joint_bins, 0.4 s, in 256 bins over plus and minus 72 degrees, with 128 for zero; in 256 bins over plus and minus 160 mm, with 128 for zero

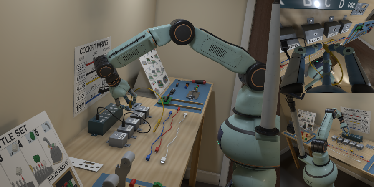R joints -19 55 65 -27 90 144, 523 70 125, -32 -57 -75, -32 -68 66, 17, tips 0 -24 147, 13 5 145, -12 4 145. Torso joints 319. Base. Camera 95 1558 636, 24 -93 -29, -96 -27 7

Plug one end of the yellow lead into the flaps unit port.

128 132 127 128 125 130 4 128 128 128 128 128 128 128 128 128 128 128 128 128
